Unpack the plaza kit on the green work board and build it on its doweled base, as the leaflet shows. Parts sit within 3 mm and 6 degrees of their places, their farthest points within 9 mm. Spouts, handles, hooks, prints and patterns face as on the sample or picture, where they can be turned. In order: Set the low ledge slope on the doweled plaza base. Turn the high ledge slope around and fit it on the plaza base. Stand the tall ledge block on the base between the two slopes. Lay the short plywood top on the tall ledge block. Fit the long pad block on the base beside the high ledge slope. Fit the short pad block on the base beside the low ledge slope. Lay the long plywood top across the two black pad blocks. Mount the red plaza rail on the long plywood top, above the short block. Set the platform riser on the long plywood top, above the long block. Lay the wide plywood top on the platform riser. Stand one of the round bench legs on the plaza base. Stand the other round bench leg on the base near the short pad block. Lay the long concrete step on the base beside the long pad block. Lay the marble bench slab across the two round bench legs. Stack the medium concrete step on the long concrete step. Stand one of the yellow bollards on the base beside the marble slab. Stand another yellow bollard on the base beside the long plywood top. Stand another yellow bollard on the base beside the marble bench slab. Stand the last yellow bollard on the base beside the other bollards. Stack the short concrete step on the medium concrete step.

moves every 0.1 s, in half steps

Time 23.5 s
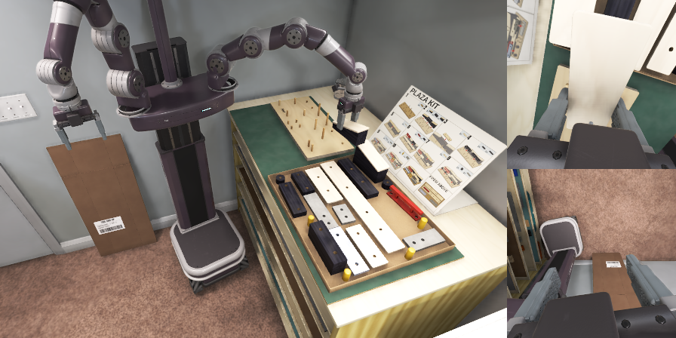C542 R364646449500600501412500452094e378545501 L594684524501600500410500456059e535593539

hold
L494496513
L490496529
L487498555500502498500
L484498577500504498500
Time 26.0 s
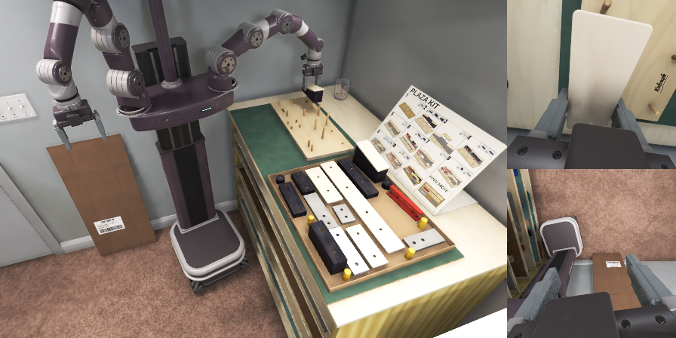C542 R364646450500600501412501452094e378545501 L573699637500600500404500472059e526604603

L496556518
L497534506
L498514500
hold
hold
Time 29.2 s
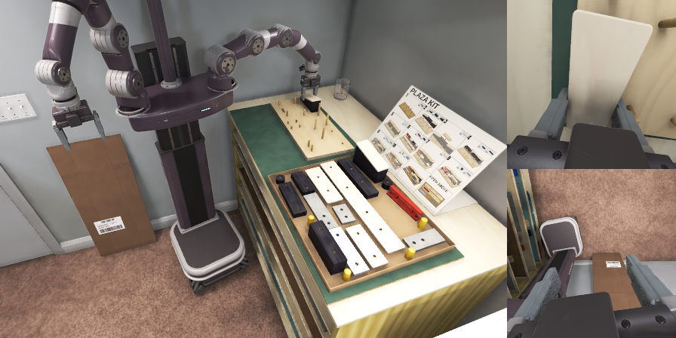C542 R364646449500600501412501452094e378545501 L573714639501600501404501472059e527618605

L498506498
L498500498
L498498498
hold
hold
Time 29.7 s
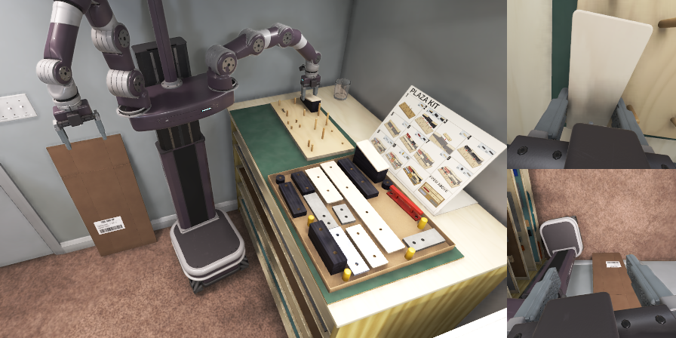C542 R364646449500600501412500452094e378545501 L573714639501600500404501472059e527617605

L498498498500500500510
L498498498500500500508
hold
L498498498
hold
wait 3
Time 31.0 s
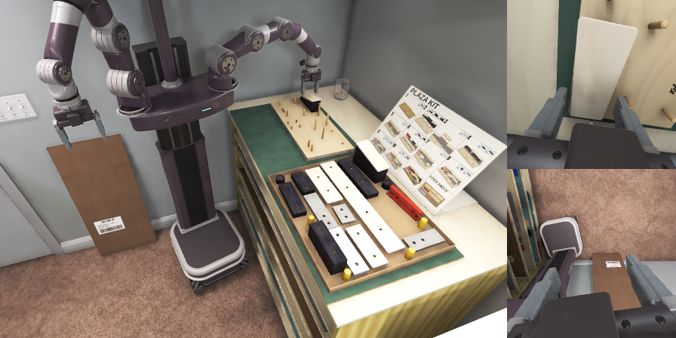C542 R364646449500600501412500452094e378545501 L573704639501600501404501472067e526609604

L498458498
L498480498498500502500
hold
hold
hold
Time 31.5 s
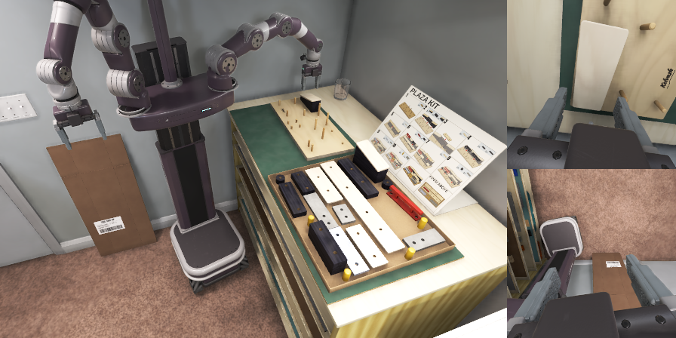C542 R364646450500600501412500452094e378545501 L573699639500600500404500472067e525606604

B501500500
B507499500
B519496500
B533493499
B545491499
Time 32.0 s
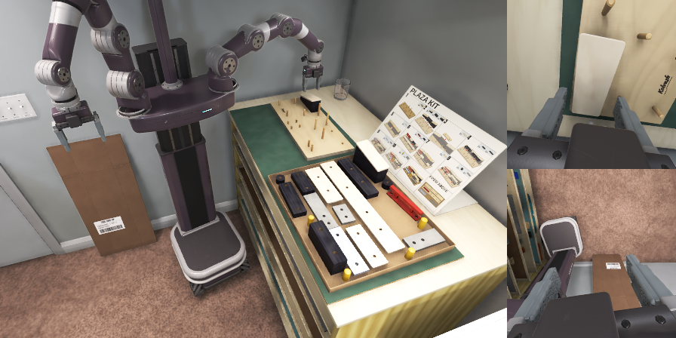C542 R366645444500600500412500452094e380545493 L575699633500600499404500472067e528605596

B554489499
B560488499
B562488499
B560488499
B555489499
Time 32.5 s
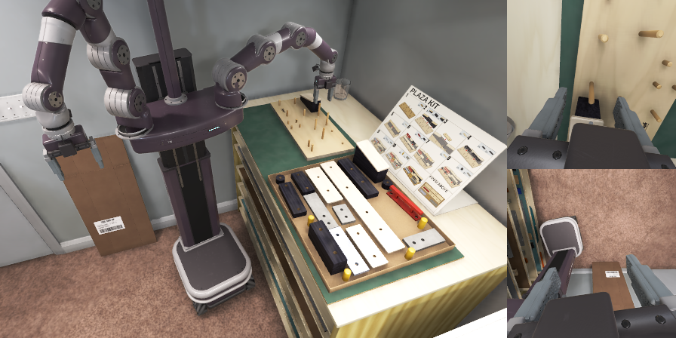C542 R376646412500600501412501452094e390545464 L585699601500600500404500473067e537606566

B546491499
L496496503 B535493499
B522496500
B510498500
hold
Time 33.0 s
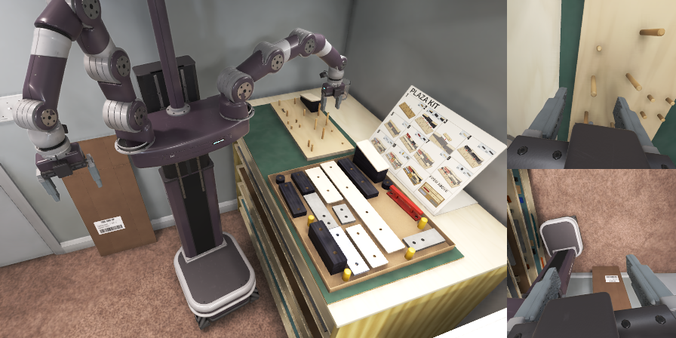C542 R381646396500600501412501452094e394545449 L590699584500600500404500473067e542606551

hold
hold
hold
hold
hold
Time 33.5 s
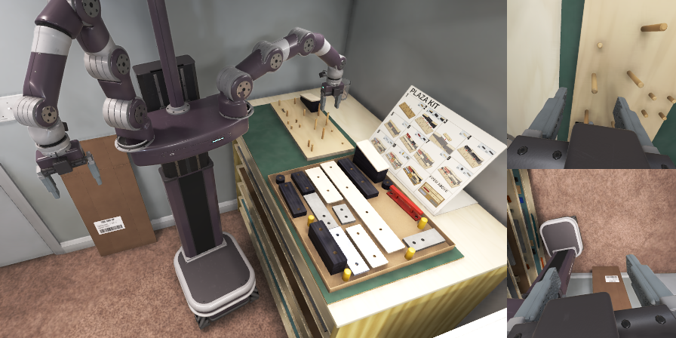C542 R380646397500600501412501452094e394545449 L590699585500600500404500473067e542605550

hold
hold
L498498500
L502496488
L508496471502498498500
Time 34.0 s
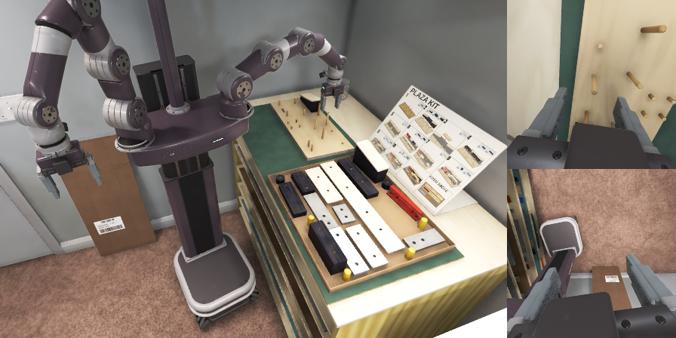C542 R380646397500600501412500452094e394545449 L590699585500600500404500473067e542605550

L517496444
L527492421502498500500
L531492405500496500500
L534492396
L534492394500496500500
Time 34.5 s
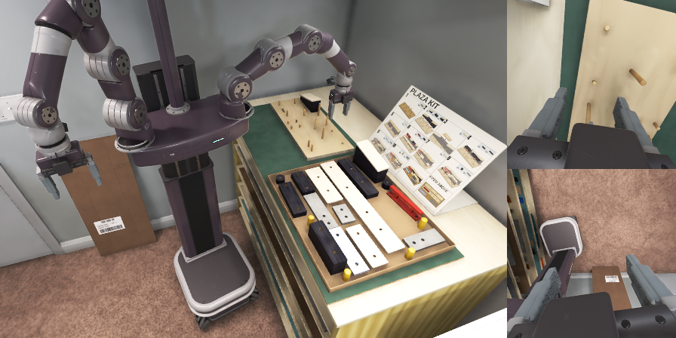C542 R380646397500600501412500452094e394545449 L596698567501600501405501470067e547599539

L534492394500496500500
L534492394498496500500
L536490394498496500500
L534492394498494500500
L534492394
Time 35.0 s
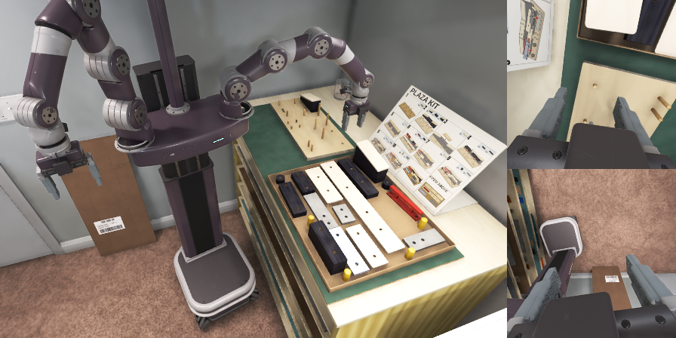C542 R380646397500600501412500452094e394545449 L607696536501600501406501466067e552597522

L534494394500496500500
L534494396500496500500
L531500401498496500500
L528502413498496498500
L518504438
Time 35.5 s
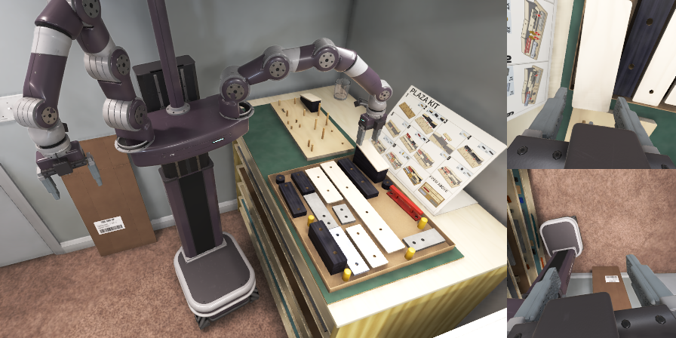C542 R380646397500600501412500452094e394545449 L616696509501600501407501462067e556602507

L511504463
L504500484
hold
hold
hold
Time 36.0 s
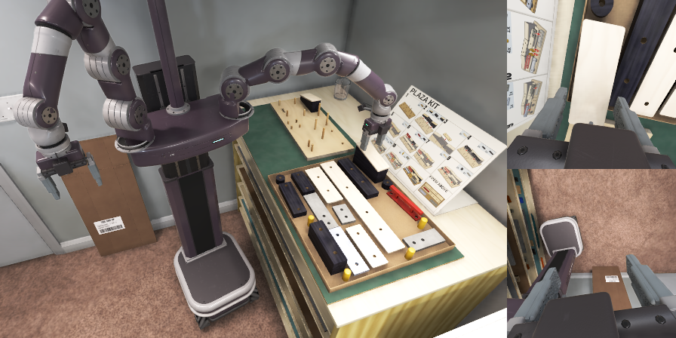C542 R380646397500600501412500452094e394545449 L617697504501600500407501462067e557604504

L498498500
hold
L498502500
L498512500
L496520499
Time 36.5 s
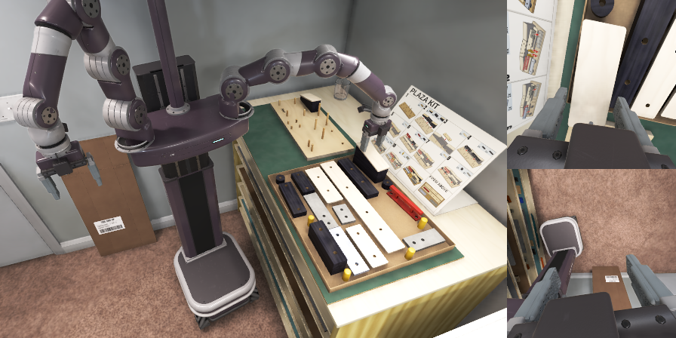C542 R380646397500600501412501452094e394545449 L618699504501600500407501462067e557605504

L496524499
L496526499
L498526500
L498520500
L498512500
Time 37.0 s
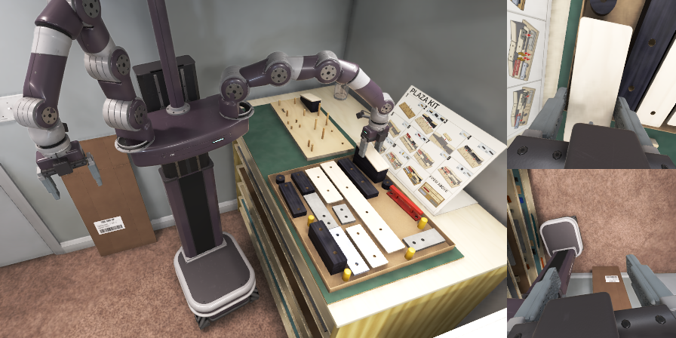C542 R380646397500600501412501452094e394545449 L618705504501600500407501462067e558610504

hold
L496500501
L496498501500500500460
L496498501500498500460
L498498500500500500460
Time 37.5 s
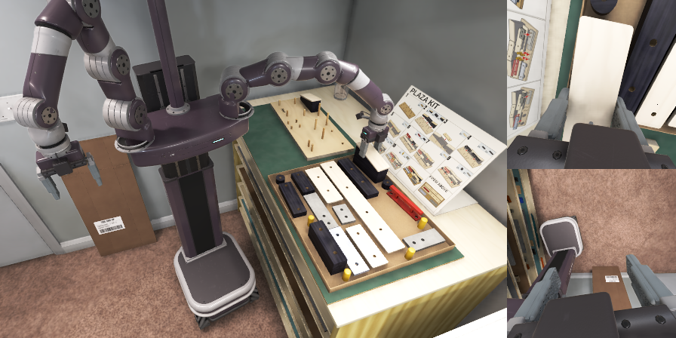C542 R380646397500600501412501452094e394545449 L618706504501600500408501462059e559611504

L498498500500500500490
L498498500500500500490
L496498499500500500490
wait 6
L496498501
hold
hold
L496486501
L496470501500498500500
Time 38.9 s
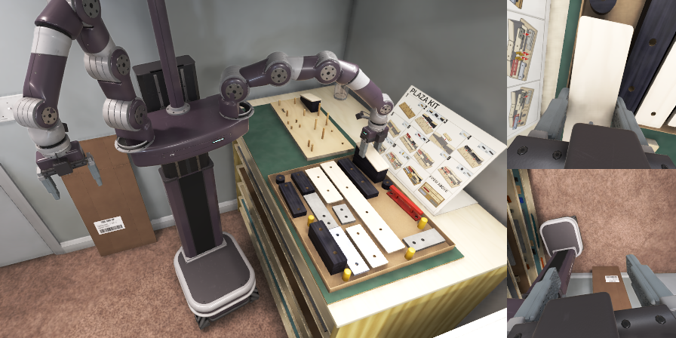C542 R380646397500600501412500452094e394545449 L617706504501600500408501462059e558610504

L497444504500494500500
L495428509500486500500
L489438519500468500500
L486460526500452500500
L485482534498440500500
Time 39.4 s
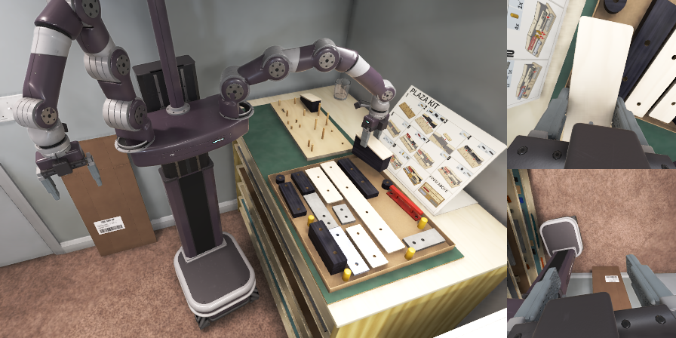C542 R380646397500600501412501452094e394545449 L616694507501600501415501447059e556600506

L485492536498434500500
L483498538500432500500
L481496538500432500500
L481496538500432500500
L481496536500432500500
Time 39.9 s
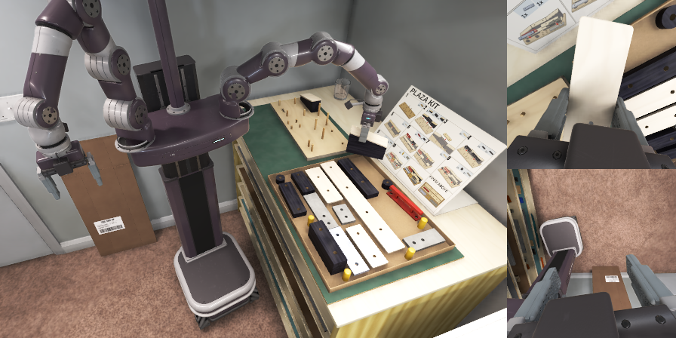C542 R380646397500600501412500452094e394545449 L612693518500600500467500406059e554597512

L483496536500432500500
L481496538500432500500
L481496538500432500500
L483496536500432500500
L483498536500432500500
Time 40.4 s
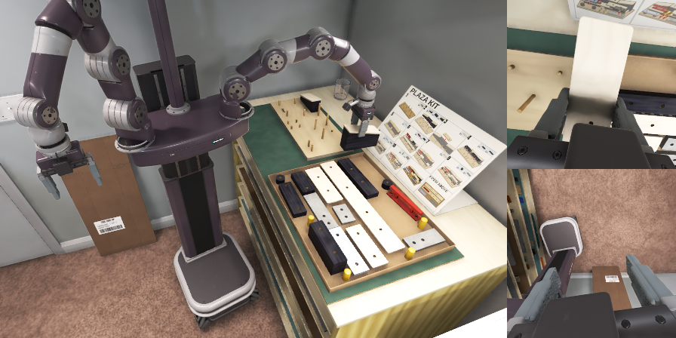C542 R380646397500600501412500452094e394545449 L608693528500600500529500404059e552595518

L481498536500432498500
L483496536500430498500
L483496536500432500500
L483498538500432500500
L481498536500432500500
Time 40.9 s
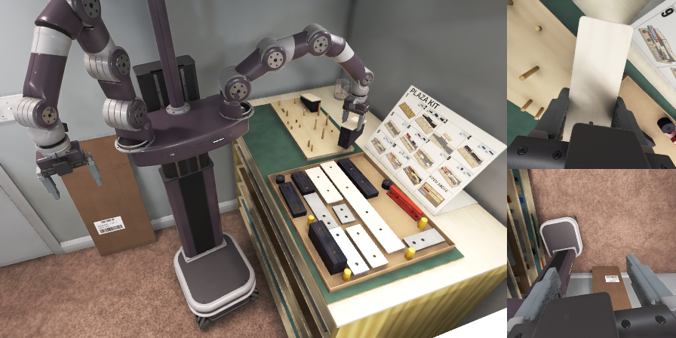C542 R380646397500600501412501452094e394545449 L604694538500600500580500440059e550594523

L483496536500430500500
L483496536500432498500
L483496538502432498500
L483498536502434500500
L486498532500440500500
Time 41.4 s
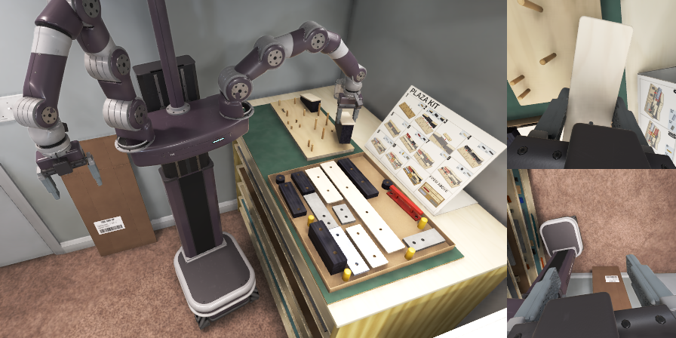C542 R380646397500600501412501452094e394545449 L600694548501600500600499500059e548594529

L486502526500448500500
L490506517500464500500
L493510509502482500500
L496508503502494500500
hold
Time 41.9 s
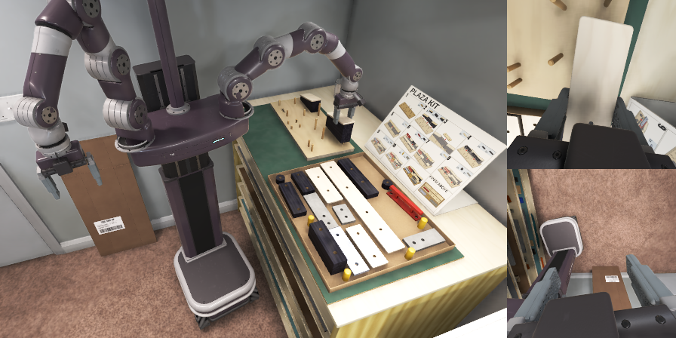C542 R380646397500600501412500452094e394545449 L598697552500600500596500528059e548595532

hold
hold
hold
L498496498500498498500
L500498498
L500502498500500500500
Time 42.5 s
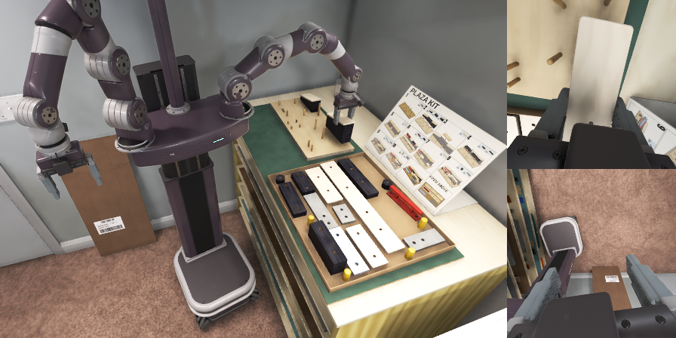C542 R380646397500600501412501452094e394545449 L599697552501600500596499528059e548595532

L501506496
L501506496
L500506498
L498506498
L498508498
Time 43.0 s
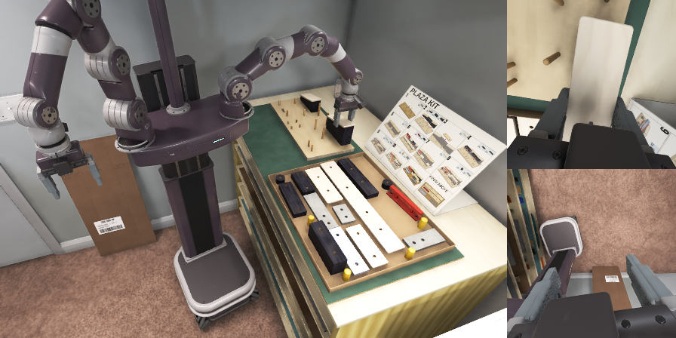C542 R380646397500600501412500452094e394545449 L599700551501600500596499528059e549598532

L498508500
L498510500
L498512500
L498514500
L498516500
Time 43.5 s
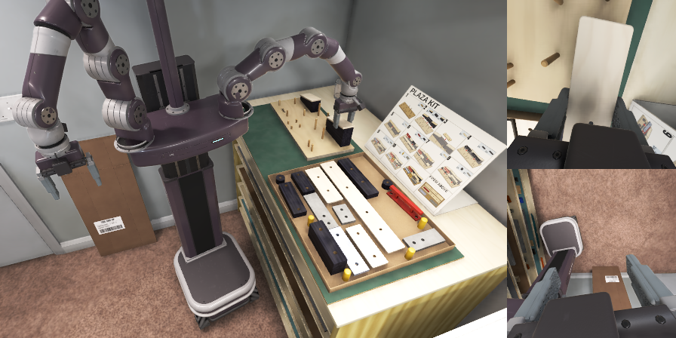C542 R380646397500600501412501452094e394545449 L599702551501600500596499528059e549600532

L498518500
L498518500
L498522500
L498526500
L498522500
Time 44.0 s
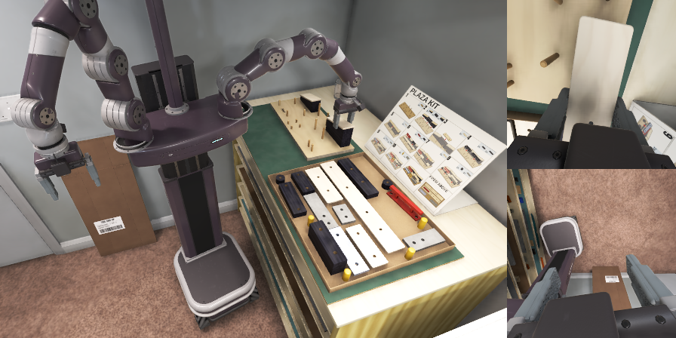C542 R379646397500600501412501452094e394545449 L599702551501600500596499528059e550601532

L498518500
L498512500
L498508500
L498502500
L498498500
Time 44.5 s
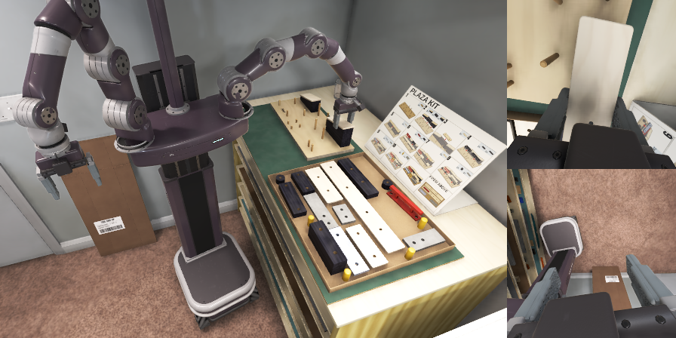C542 R380646397500600501412501452094e394545449 L599702551501600500596499528059e549600532

L498496500
hold
hold
L498498500500500500510
L498498500500500500507
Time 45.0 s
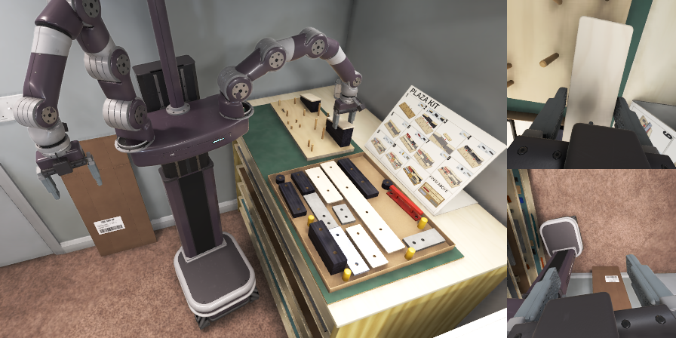C542 R380646397500600501412501452094e394545449 L599702551501600500596499528069e549600532

hold
hold
hold
hold
L496484497
L496470497
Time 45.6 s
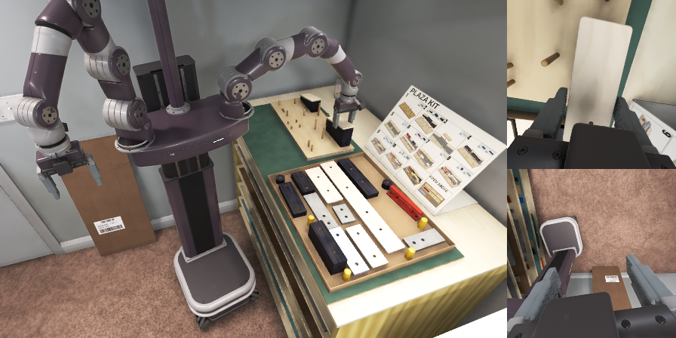C542 R380646397500600501412500452094e394545449 L599700551501600500596499528066e549599532

L497452494500502500500
L496444487500506500489
L490456470500518500500
L484478450500530500500
L478494424500542500500
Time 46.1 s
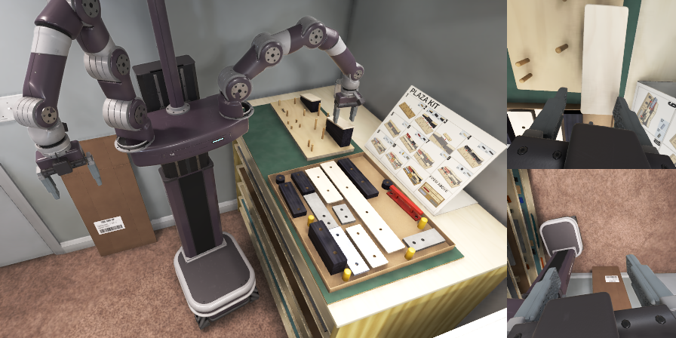C542 R380646397500600501412500452094e394545449 L597691543501600501599499512066e546589528

L474498406500554500500
L469502395500560502500
L466506391500562502500
L466508389498564500500
L466508391498564500500
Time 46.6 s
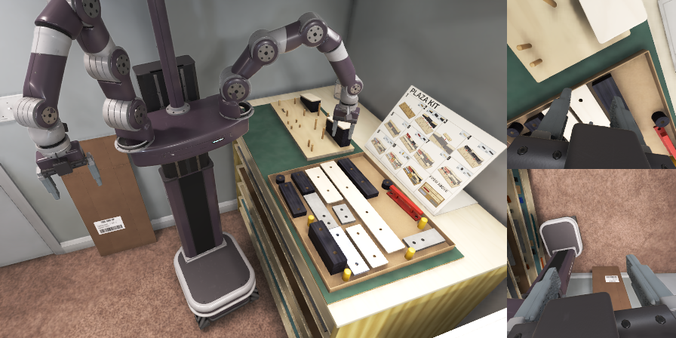C542 R380646397500600501412500452094e394545449 L589693516501600501591499458055e544582513

L466510391500564502500
L468510391500564502500
Re500500502 L468510389498564500500e499492433
L468510389498564500500
L468512391498564502500
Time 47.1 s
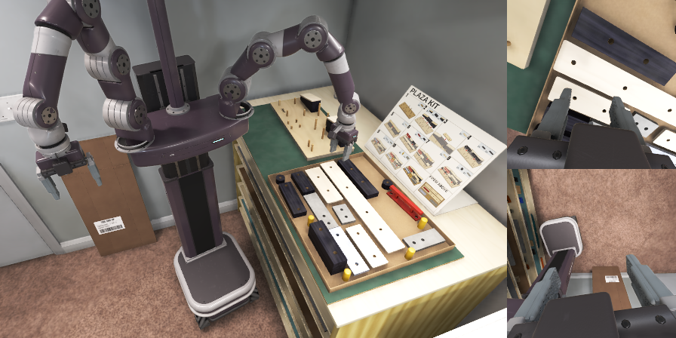C542 R380646397500600501412500452094e394545449 L582696489501600501558500418055e543580495

L468510391498564502500
L468510389498564500500
L468510389498564500500
L468510391498564500500
L470510391498564500500
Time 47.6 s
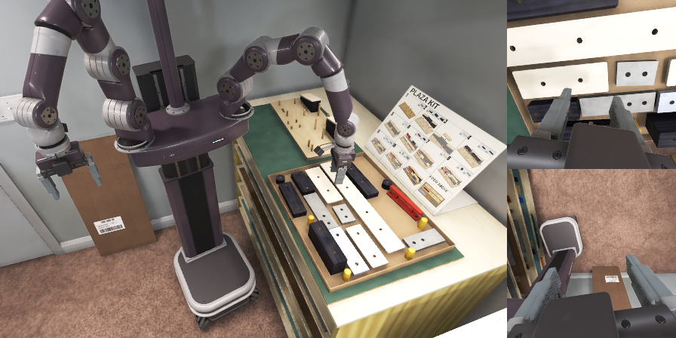C542 R380646397500600501412500452094e394545449 L573699458501600500497500400055e539582477

L468512391498564500500
L468510389498564502500
L470510389498564502500
L470510389498564500500
L468510391498564500500
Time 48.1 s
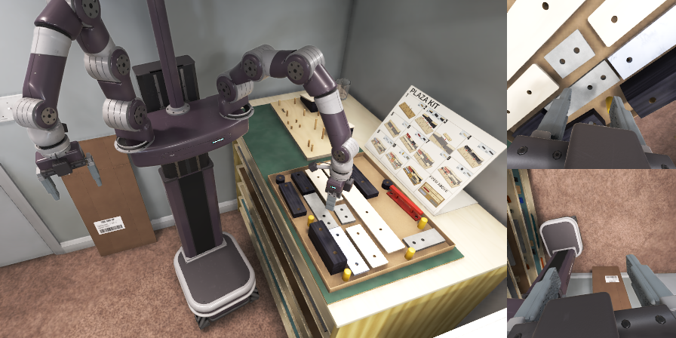C542 R380646397500600501412501452094e394545449 L564702428501600500443501418055e533589459

L468510391498564500500
L470510393498562500500
L471510397498560500500
L475508412498552500500
L481506429498542500500
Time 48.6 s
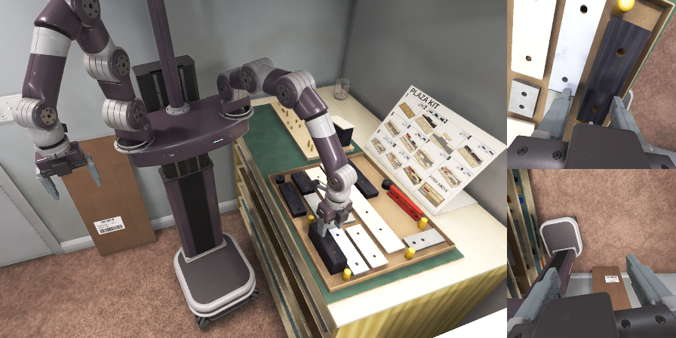C542 R380646396500600501412501452094e394545449 L557704403501600500409501457055e526600445

L486504452498528500500
L492502471498518500500
L496500487
hold
L500498502500500500500
hold
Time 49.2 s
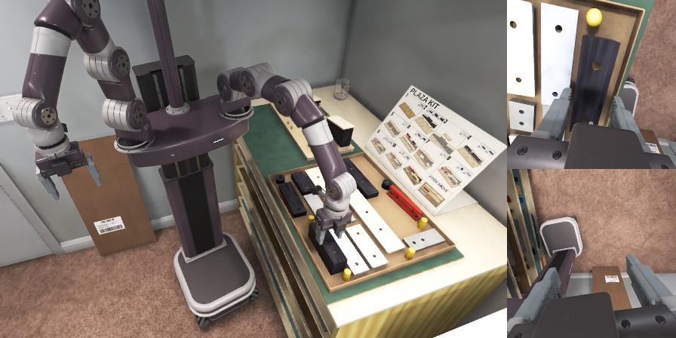C542 R380646397500600501412501452094e394545449 L555705397501600500405501468055e524604442

hold
hold
hold
L501498504
L503498504
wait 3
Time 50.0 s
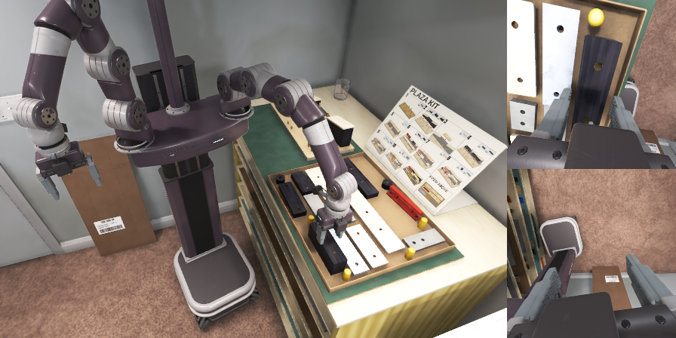C542 R380646397500600501412501452094e394545449 L556705397501600500405501468055e524604442

L497508504
L497516506
L497524506498500500500
L497526504
L497526504
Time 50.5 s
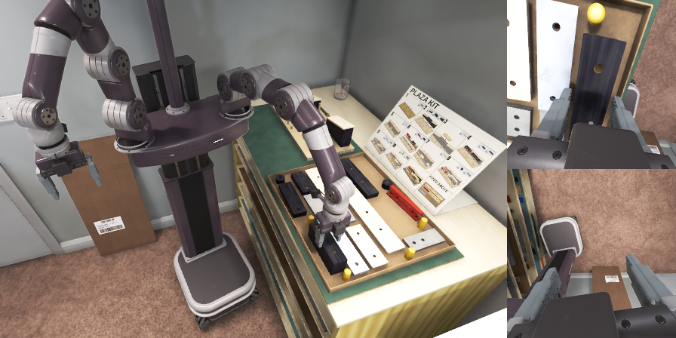C542 R380646397500600501412501452094e394545449 L555711398501600499405501468055e525607441

L500524502
L500516502
L500508502
hold
hold
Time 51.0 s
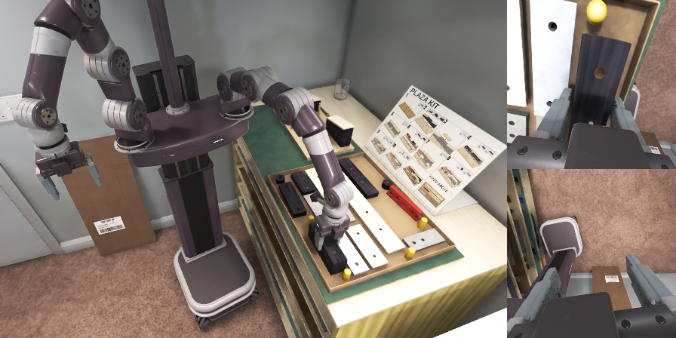C542 R380646397500600501412501452094e394545449 L555714398501600499405501468055e525610441

L498498502500500500460
L498498502500500500460
L500498502500500500490
L500498502500500500490
L500498502500500500490
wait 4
L500484502
L500466502
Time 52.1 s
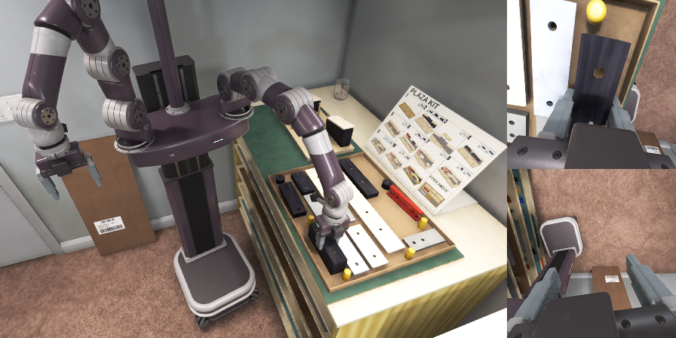C542 R380646397500600501412501452094e394545449 L555713398501600499405501468047e525610441

L500438502
L497420504
L498428502
L498450502
L500476502
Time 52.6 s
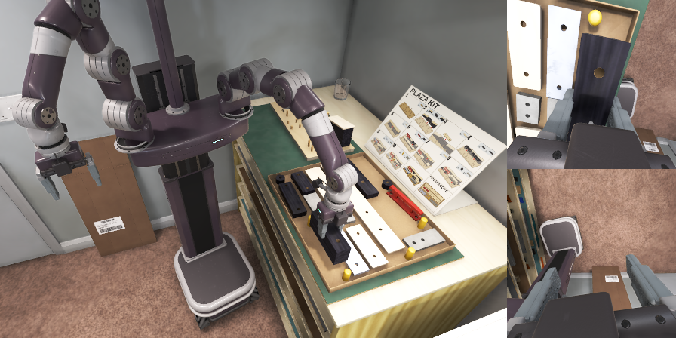C542 R380646397500600501412501452094e394545449 L555698398501600499405501468047e523598443

hold
hold
L500496502
hold
hold
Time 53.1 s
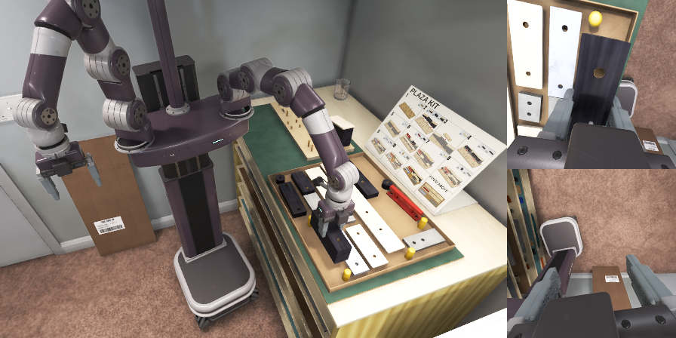C542 R380646397500600501412501452094e394545449 L555697398501600499405501468047e523597444

hold
L498496502
hold
hold
hold
B497501499
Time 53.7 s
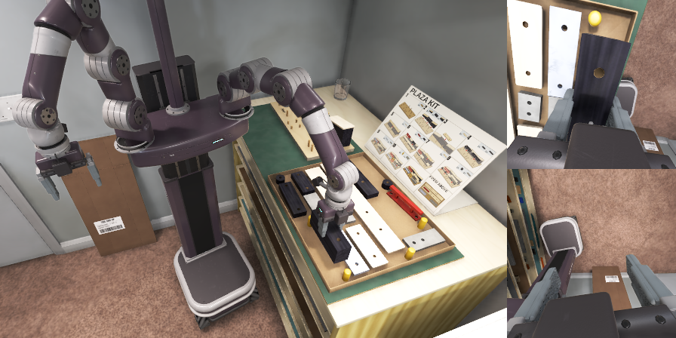C542 R380646397500600501412501452094e394545449 L555697398501600499405501468047e523597444

B491504498
B487507498
B490505498
hold
hold
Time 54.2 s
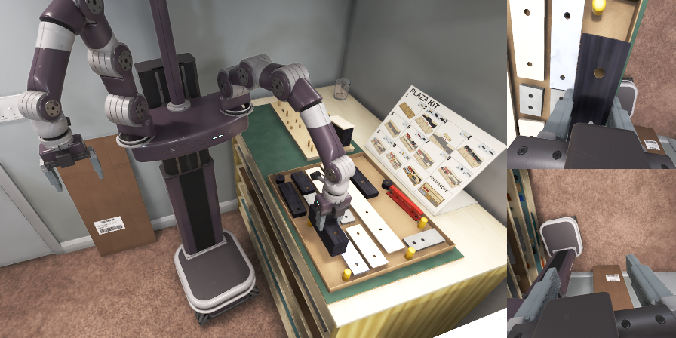C542 R379645403500600500412500453094e394545454 L554696403501600499405500469047e523597448

hold
hold
L498498502
hold
hold
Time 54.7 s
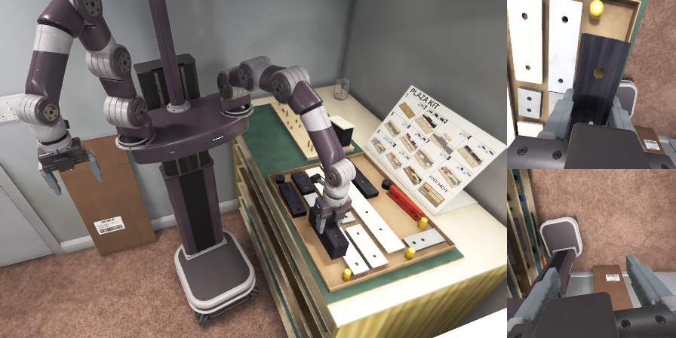C542 R379646401500600501412501453094e394545454 L554697401501600499405501469047e523597447

hold
hold
hold
L500496514
L504492533
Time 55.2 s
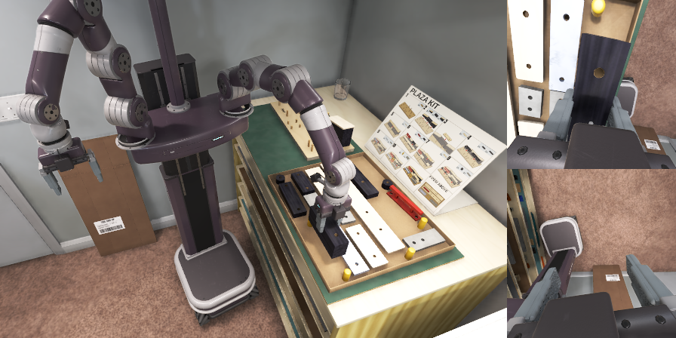C542 R379646401500600501412501453094e394545454 L554697403501600499405501469047e523597448

L508488562
L511486584
L515486603
L516484611
L517484613
